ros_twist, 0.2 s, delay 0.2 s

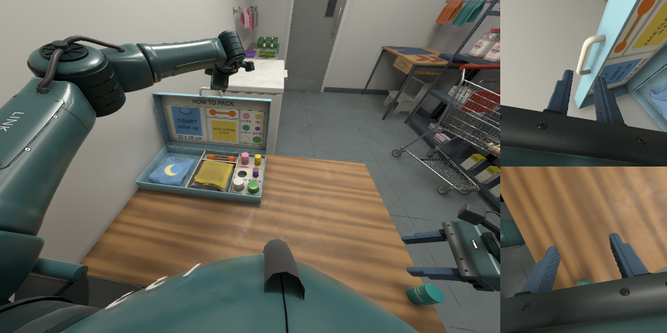R 289 -341 136, 15 50 -85, 95 -30 -1, 65. L 727 228 343, 66 48 -58, -67 0 -75, 28. Base. Head 8 45. Camera 110 11 552, 70 10 -71, 14 -99 0

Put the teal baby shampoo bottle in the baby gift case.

right_twist: {linear: {x: -0.062, y: -0.067, z: -0.028}, angular: {x: 0.00, y: -0.01, z: -0.06}}
right_gripper: {position: 0.068}
left_twist: {linear: {x: 0.000, y: 0.000, z: 0.000}, angular: {x: 0.00, y: 0.00, z: 0.00}}
left_gripper: {position: 0.028}
cmd_vel: {linear: {x: 0.000, y: 0.000}, angular: {z: 0.00}}
head: {pan: 0.00, tilt: 0.00}
